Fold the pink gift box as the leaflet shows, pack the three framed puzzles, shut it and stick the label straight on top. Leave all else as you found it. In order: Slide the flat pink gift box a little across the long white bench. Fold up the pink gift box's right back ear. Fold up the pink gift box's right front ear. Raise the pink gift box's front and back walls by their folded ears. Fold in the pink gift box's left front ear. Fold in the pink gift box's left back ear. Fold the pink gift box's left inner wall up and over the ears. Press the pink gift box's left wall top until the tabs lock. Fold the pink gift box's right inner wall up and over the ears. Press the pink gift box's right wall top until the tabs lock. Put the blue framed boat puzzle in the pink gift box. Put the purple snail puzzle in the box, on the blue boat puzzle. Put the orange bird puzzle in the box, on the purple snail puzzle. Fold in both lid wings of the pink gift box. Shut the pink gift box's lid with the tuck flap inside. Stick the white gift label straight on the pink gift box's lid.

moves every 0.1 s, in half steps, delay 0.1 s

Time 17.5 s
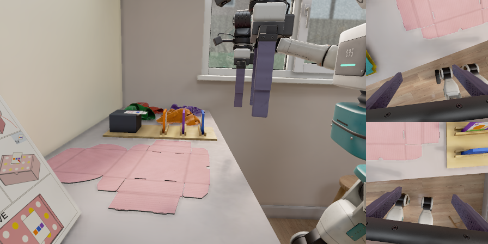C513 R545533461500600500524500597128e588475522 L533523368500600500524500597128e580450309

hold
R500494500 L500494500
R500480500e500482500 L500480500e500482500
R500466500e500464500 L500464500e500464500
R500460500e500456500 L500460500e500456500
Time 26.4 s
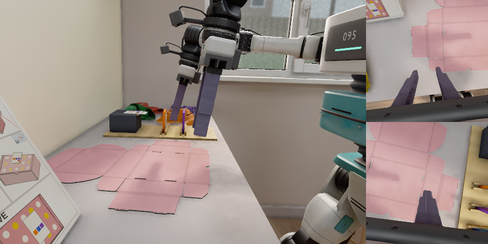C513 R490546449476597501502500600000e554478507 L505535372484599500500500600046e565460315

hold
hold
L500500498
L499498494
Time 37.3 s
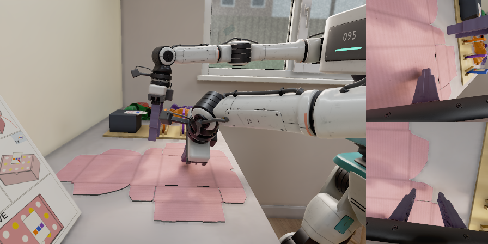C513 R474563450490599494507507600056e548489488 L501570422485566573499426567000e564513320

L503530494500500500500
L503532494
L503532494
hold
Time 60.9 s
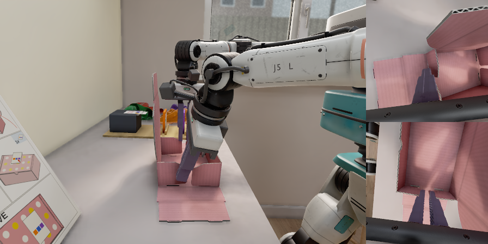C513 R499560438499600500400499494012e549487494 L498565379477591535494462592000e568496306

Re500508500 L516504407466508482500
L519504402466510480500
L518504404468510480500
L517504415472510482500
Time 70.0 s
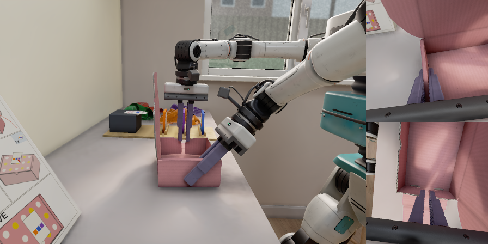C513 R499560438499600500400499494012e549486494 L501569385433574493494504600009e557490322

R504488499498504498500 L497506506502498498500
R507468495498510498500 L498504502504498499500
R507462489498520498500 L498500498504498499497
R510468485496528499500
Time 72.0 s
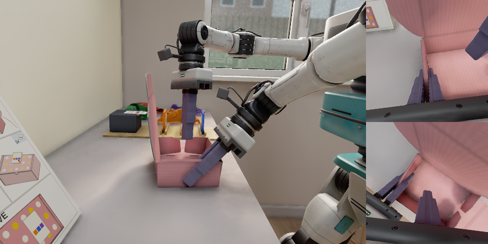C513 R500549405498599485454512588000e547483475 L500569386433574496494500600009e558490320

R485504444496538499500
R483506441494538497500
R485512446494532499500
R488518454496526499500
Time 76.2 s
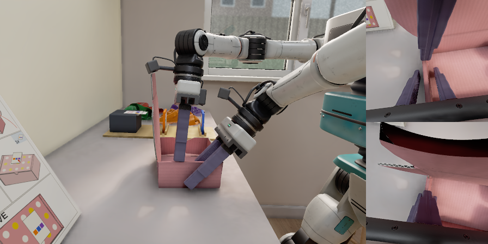C513 R496556386493598481494518598000e550488455 L501569385433574496494499600036e558491319

R503462553502500500500 L518448500502502496500
R506466577504500499500 L522430503505502491500
R506484594e491476588 L515434508512504481500e515452476
R503496603504500497500 L508448513517506474495e517458478
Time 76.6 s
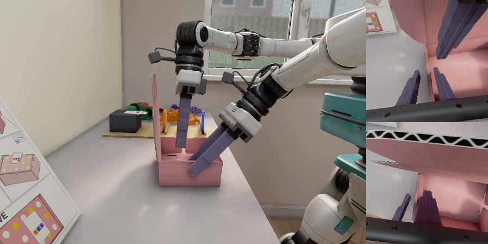C513 R497551396493598484494516599000e547485467 L504559385435576499495497600036e560485316

R503502605506500497500 L501468520520506470500e512476485
R505504605506498497500 L497488526520506468500e505492495
R503502605506498497500 L494496530522506469500
R503502605504500497500 L494500530522506469495
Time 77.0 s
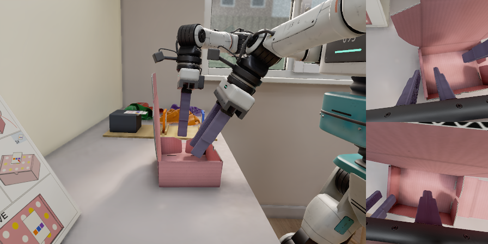C513 R497550419494599487494512599000e548482487 L504551389453588512497485599031e563479312

R503506603504500497500 L494512530520506470500
R503512605504500497500 L492524527519506474495
R499520603e526502566 L491544523517506478500
R499526601502500498500 L491562521512504481495e487544523
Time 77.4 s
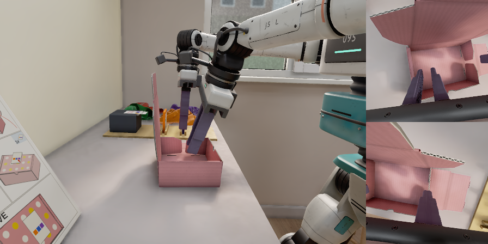C513 R498551442496599490494510599000e552483503 L503553396474592528496470595021e561483314

R498532598504498499500e527512554 L492568517510502485500e487536525
R498538596506496499500e521524543 L492562513507502491495
R497546588509494495500e517522528 L497556506505502495500
R494542576511492495500 L498542504502500498497
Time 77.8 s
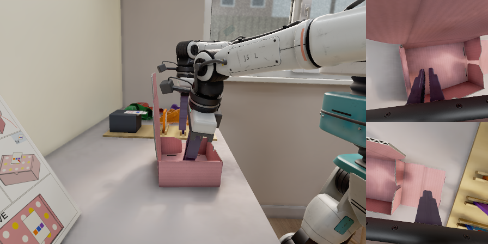C513 R498558464497600493493507599000e558486516 L501567400486592536495463593011e559492319

R497536554511492495500 L500536502
R498522532508494497500 L500530502500500500497
R496510514 L500532500
R498506504 L502530500
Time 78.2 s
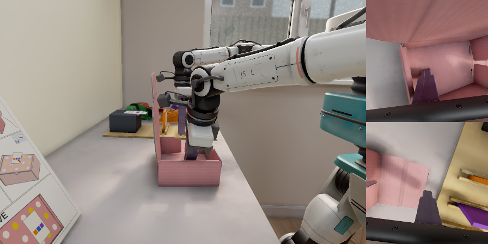C513 R497565476500600499487501599000e559488517 L501572400487592537495462592000e558495320

R498504500
hold
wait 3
R496504499
R494504499
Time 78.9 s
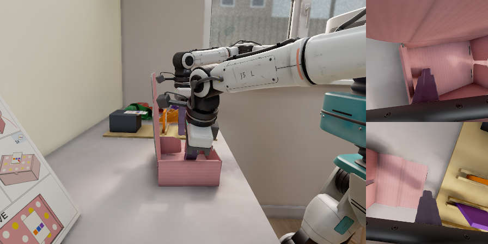C513 R497565476500600500487500599000e559488517 L501572400487592538495461592000e558495320

hold
hold
hold
R496514503502500500500
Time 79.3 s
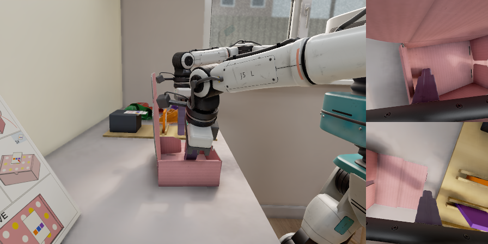C513 R497566476500600500487500599000e559488517 L501572400487592538495461592000e558495320

R493524505502498500500
R494534503502498500500
R492536501
R495528495502500500500
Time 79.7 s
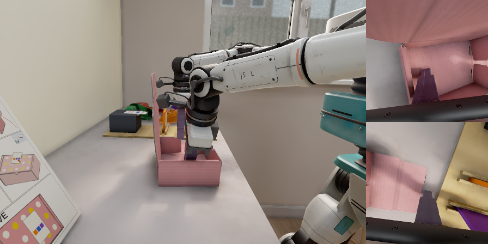C513 R496571477500600501486499599000e558490516 L501572400487592538495461592000e558495320

R498516488
R498506488500500502500
R497502490497500506500
R497498492496500514500
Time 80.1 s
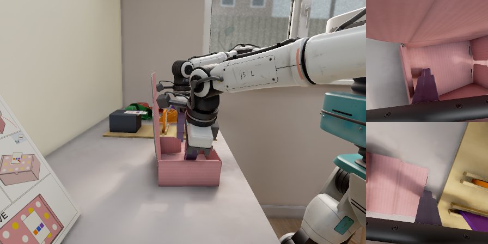C513 R496573476499600502487497599000e558492515 L501572400487592538495461592000e558495320

R497492492493500521500
R497488490487502525500
R499488490483508524500e536492549
R502488488478514513500
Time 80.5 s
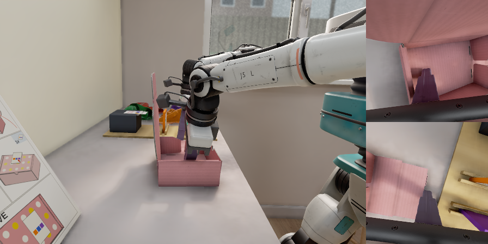C513 R496571476482598497489501599000e563491523 L501572400487592538495461592000e558495320

R502486488473516503500
R502486486469512494500
R500486484465506489500
R501482480463498487500
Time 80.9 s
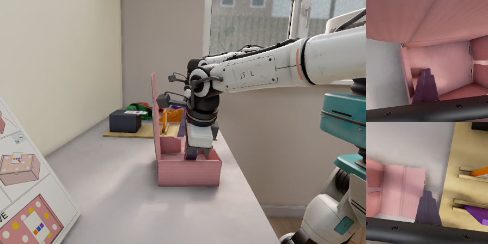C513 R496568475480596481499519598000e569491530 L501572400487592538495461592000e558496320

R499478476463492487500
R500476472463490487500
R500474468465488488500
R499470464469488488500
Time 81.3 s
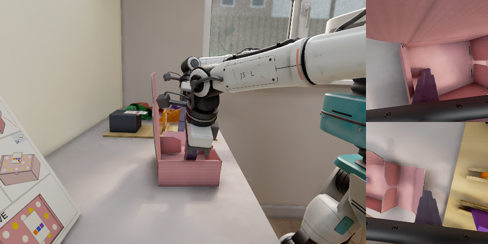C513 R497562471490589456497544590000e571494531 L501572400487592538495461592000e558496320

R499472464477490491500
R498480471487494494500
R498488482492496497500
hold
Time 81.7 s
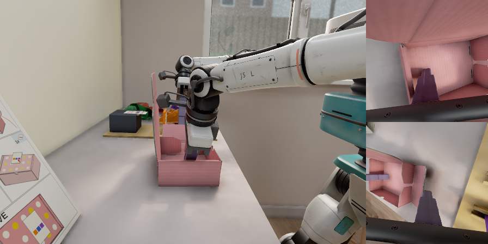C513 R497557465498583444495556583000e568496528 L501572400487592538495461592000e558496320

hold
hold
R499496490502500498500
R499488476506500499500
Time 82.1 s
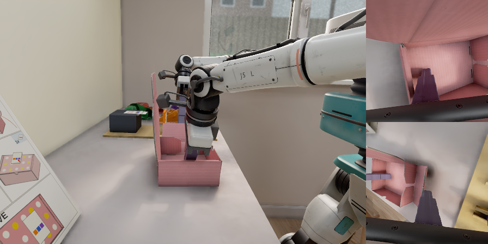C513 R497556464498582443494557582000e568496528 L501572400487592538495461592000e558496320

R500478454512500500500e484474484
R500472436516500502540e475466475
R501476426520502505540e474464470
R502486424521504509540
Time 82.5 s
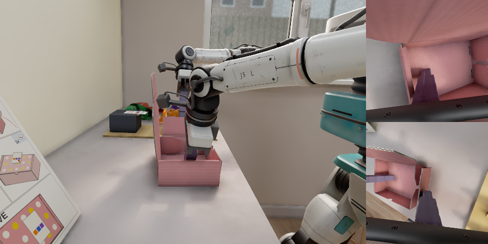C513 R497551454497587451494548587001e565491525 L501572400487592538495461592000e558495320

R501502432524504515540
R501514442525506521526
R500524454525508525500
R499532464525508527500
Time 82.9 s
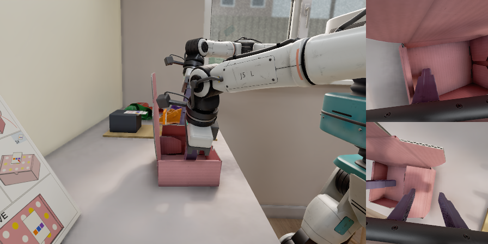C513 R498551441483594469493530595059e560485518 L501572400487592538495461592000e558496320

R497538477523506527500
R498540488522504529500
R497540496520502531500
R496540501518502533500
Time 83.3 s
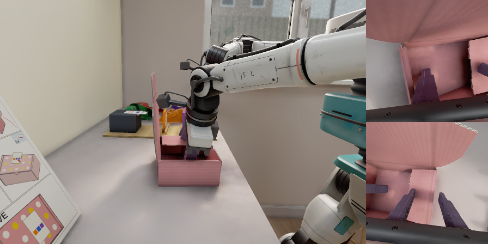C513 R498558436461591487493511599060e556483512 L501572400487592538495461592000e558496320

R495538505516502532500
R495536507514500530495
R493536511513500526500
R492536513510500519500e494522483
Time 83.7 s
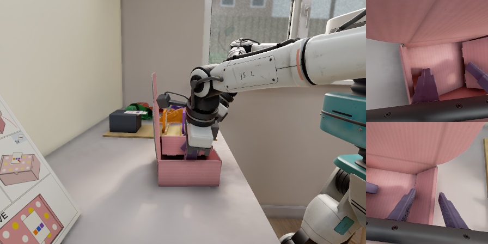C513 R498565437440580497492498600058e554487509 L501572400487592538495461592000e558496320

R493528511506500513495
R495518509505500507500
R495510507504502501495
hold
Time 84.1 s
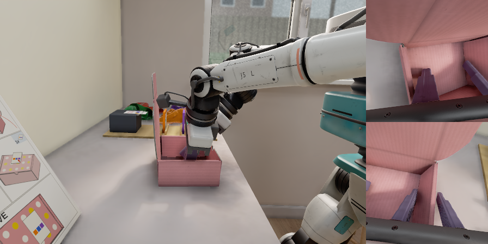C513 R497569438432574500493493599045e554491507 L501572400487592538495461592000e558495320

R496504503500500498495
hold
R496500503500500500495
hold
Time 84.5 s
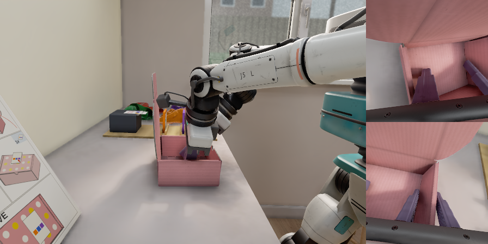C513 R498570438433574500492493599036e554491506 L501572401487592538495461592000e558495320

R495500505500502500495
hold
R495500505502500500495
hold
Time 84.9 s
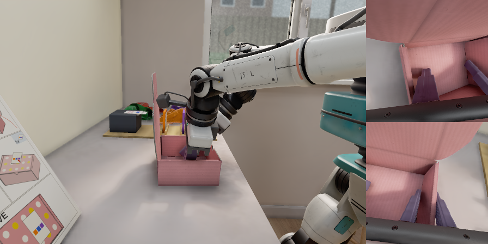C513 R497570438433574500493494600028e554491507 L501572401487592538495461592000e558495320

R496502503502502500495
hold
R496502499504502501495
hold
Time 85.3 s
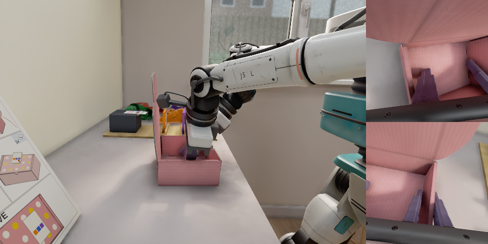C513 R497570439433574500493494600022e554491507 L501572401487592538495461592000e558495320

R496502498504500501495
hold
R497502496504500501495
hold
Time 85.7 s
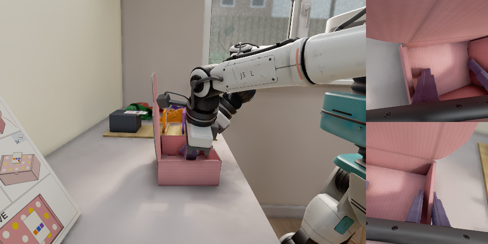C513 R497569440433574500493494600016e554491508 L501572401487592538495461592000e558495320

R497502492504500501495
hold
R497502490504500501496
hold
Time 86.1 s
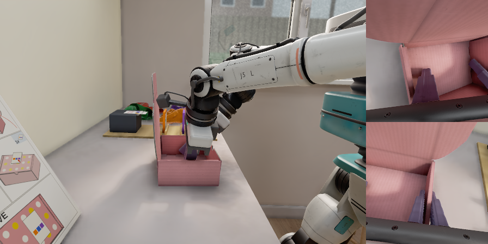C513 R497569440433574500493494600011e554491508 L500572401487592538495461592000e558495320

hold
R498502488502500500500
R498502488502500500497 L502520500
R497502490500500500500 L501506504496500499500
R497502492498500500497 L498480516494500499500
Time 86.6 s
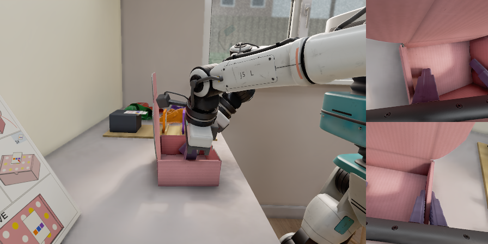C513 R497569440433574499493495600010e555491509 L500572400487592537494462592000e558495320

R499502494496500499500 L496450532492500499500
R500504500498502500500 L492430549488500498500
R502502502498502500500 L490426561486500498500
R502500502498500500497 L488434575484500498500
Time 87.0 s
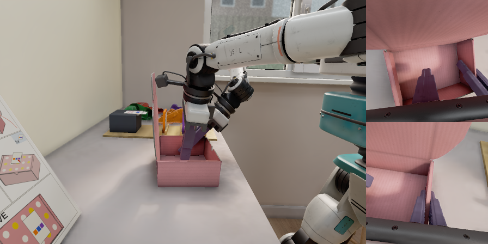C513 R497569439433574496493499600009e555491510 L499561408488595530494469595000e555490327

L485448585484500498500e478456612
L478466590488500498500
L471484587490498501500
L470504577492498501500
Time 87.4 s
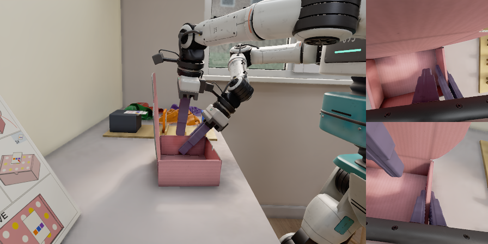C513 R497569439434575495493500600008e556491511 L495551426490597520494479598000e550482351

L474518561494500501500
L483520536
L492516513
L496510501
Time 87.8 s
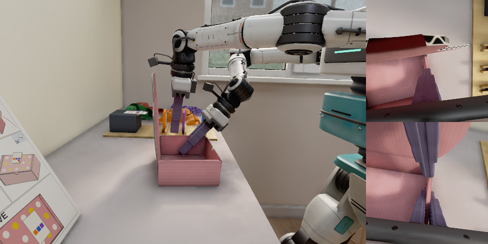C513 R497569439434575495493500600008e556491511 L491553438490598517493483598000e552484374

hold
hold
hold
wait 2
L500498500
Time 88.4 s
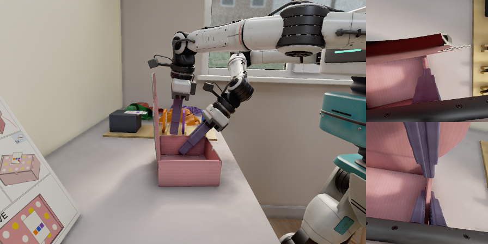C513 R497569439434575495493500600008e556491511 L491554438489598517493482598000e552485374

R502500500 L502496502
hold
R502498500 L502500500
L502500500
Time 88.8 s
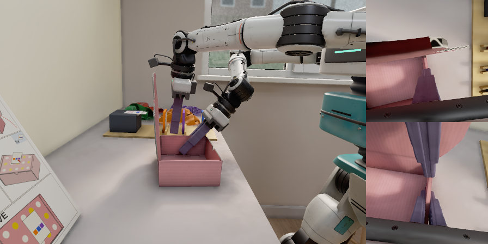C513 R497569439434575495493500600008e556491511 L491554438489598517493482598000e552485374

hold
L500500500
L500506500
L500512500
L500520500
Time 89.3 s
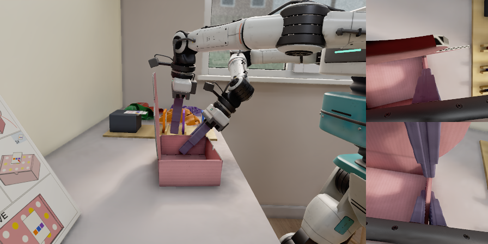C513 R497569439434575495493500600008e556491511 L491554438489598517493482598000e552485374

L500526500
R500500498 L500532500
L500542500
L500546500
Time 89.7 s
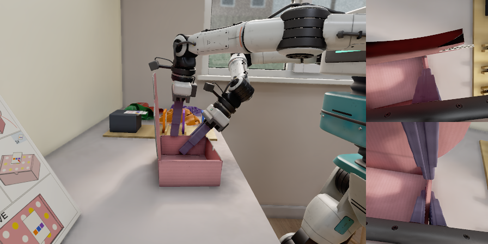C513 R497569440433574496493500600008e556492511 L491556438489598518493481598000e552486374

R500498498500500500528 L500548500
hold
hold
hold
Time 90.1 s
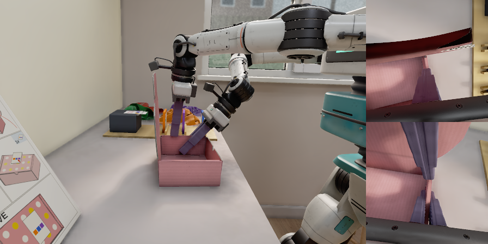C513 R497569440433574496493500600008e556492511 L491556438489598518494481598000e552487374

L500542500
R496504501
hold
hold
